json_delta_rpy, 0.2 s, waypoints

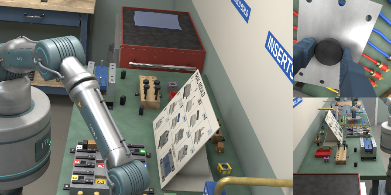R 555 -489 74, 0 0 -100, -48 88 0, 49. Base. Camera 658 -1260 967, -10 87 -48, 98 17 11

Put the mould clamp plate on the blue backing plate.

{"arm": {"position": {"x": -8.4, "y": 32.4, "z": 19.3}, "rotation": {"roll": -0.6, "pitch": -0.1, "yaw": 2.5}, "grip": 0.44}}
